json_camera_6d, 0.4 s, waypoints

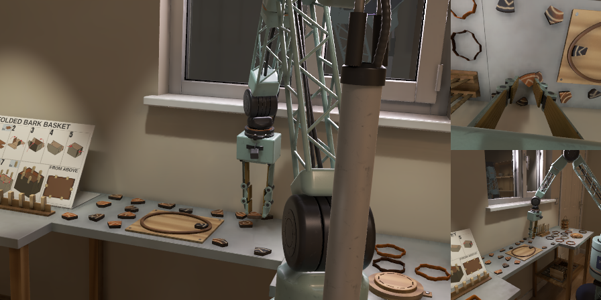R 100 181 1683, -1 95 31, -93 -12 35, 42. Base. Camera 586, 5 -98 -21
{"arm": {"position": [0.100, 0.181, 1.683], "rotation": [-0.366, 0.284, -0.886, -0.931, -0.121, 0.345], "gripper": 0.042}, "base": [0.000, 0.000, 0.000]}

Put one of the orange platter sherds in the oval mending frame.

{"arm": {"position": [-0.007, 0.168, 1.667], "rotation": [-0.742, 0.188, -0.643, -0.670, -0.185, 0.719], "gripper": 0.038}, "base": [0.000, 0.000, 0.000]}
